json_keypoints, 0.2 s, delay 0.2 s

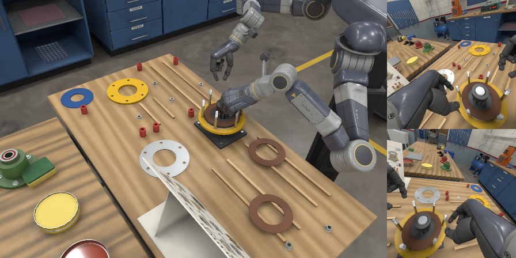R 462 61 195, -4 37 -93, 99 17 3, 6, tips 15 32 124, 16 62 126, 6 44 74, -9 40 66, -19 34 61. L 437 236 194, 6 -37 -93, -99 -12 -2, 18, tips 15 -24 126, 15 -72 128, 6 -44 74, -10 -40 66, -19 -34 60. Base. Camera 566 1075 896, -1 -72 -70, -100 -3 4
{"right": {"points": [466.9, 16.0, 306.3, 449.4, 58.4, 194.7, 474.8, 62.7, 195.3], "thumb": [15.1, 31.9, 124.0], "index": [15.5, 61.6, 125.6], "middle": [6.2, 43.8, 74.4], "ring": [-9.4, 40.3, 66.3], "little": [-19.4, 34.0, 60.9]}, "left": {"points": [429.4, 280.7, 305.0, 417.5, 233.4, 193.7, 455.6, 238.0, 194.3], "thumb": [15.0, -24.4, 125.9], "index": [15.1, -71.7, 127.6], "middle": [6.3, -43.7, 74.2], "ring": [-9.9, -40.1, 65.9], "little": [-19.4, -34.2, 60.2]}, "base": [0.0, 0.0, 0.000]}

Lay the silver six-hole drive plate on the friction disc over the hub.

{"right": {"points": [466.9, 16.0, 306.3, 449.6, 58.4, 194.7, 474.6, 62.7, 195.3], "thumb": [15.3, 32.1, 124.0], "index": [15.9, 61.9, 125.3], "middle": [6.1, 43.8, 74.3], "ring": [-10.1, 40.3, 66.1], "little": [-19.0, 34.0, 60.8]}, "left": {"points": [429.4, 280.6, 305.1, 391.0, 230.3, 193.4, 482.0, 241.1, 194.8], "thumb": [15.0, 11.9, 123.5], "index": [14.9, -105.9, 124.1], "middle": [6.3, -43.7, 74.4], "ring": [-10.0, -40.2, 65.7], "little": [-20.5, -37.4, 61.2]}, "base": [0.2, -0.2, 0.000]}
